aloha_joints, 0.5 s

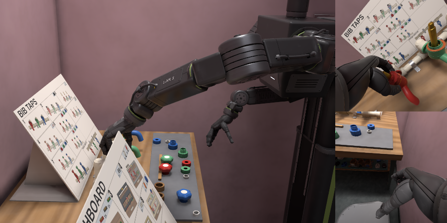R joints -54 2 10 136 24 -55 31, 207 -197 -24, -3 54 -84, 84 -44 -31, 81, tips 13 -10 103, 18 89 104, 3 90 105, -11 90 102, -24 88 86. L joints 97 37 -122 90 58 -40 68, 610 170 118, -2 0 -100, -99 13 2, 36, tips 14 -15 105, 21 -63 105, 6 -63 105, -9 -35 51, -18 -34 46. Torso joints 757. Camera 573 1100 570, -11 -94 -33, -99 10 3
[1.685, 0.642, -2.133, 1.572, 1.009, -0.701, 1.179, 0.44, 0.014, -0.015, 0.105, 0.021, -0.063, 0.105, 0.006, -0.063, 0.105, -0.009, -0.035, 0.051, -0.018, -0.034, 0.046, -0.943, 0.043, 0.172, 2.376, 0.419, -0.960, 0.534, 1.00, 0.013, -0.010, 0.103, 0.018, 0.089, 0.104, 0.003, 0.090, 0.105, -0.011, 0.090, 0.102, -0.024, 0.088, 0.086, 0.757]

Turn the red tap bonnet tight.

[1.613, 0.441, -2.040, 1.451, 1.005, -1.298, 1.949, 0.22, 0.013, -0.022, 0.104, 0.019, -0.057, 0.105, 0.005, -0.057, 0.105, -0.009, -0.034, 0.056, -0.017, -0.033, 0.050, -0.941, 0.042, 0.169, 2.362, 0.418, -0.950, 0.530, 1.00, 0.013, -0.010, 0.103, 0.018, 0.089, 0.104, 0.003, 0.090, 0.105, -0.011, 0.090, 0.102, -0.024, 0.088, 0.086, 0.761]
